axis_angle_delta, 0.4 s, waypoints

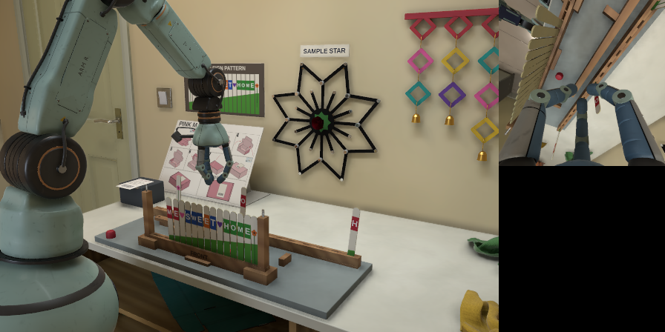R 420 19 204, 0 -3 -100, 99 15 0, 18, tips 0 -17 147, 15 9 147, -15 9 147. Base. Camera -364 -849 522, 71 66 -24, 68 -73 -2

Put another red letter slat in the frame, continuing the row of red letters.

position: 7.4 -3.2 -1.6; rotation: 0.97 -0.23 0.00 0.7; gripper: 1.8; index: 0.0 0.0 0.0; middle: -0.1 0.0 0.0
base: 0.0 0.0 0.0
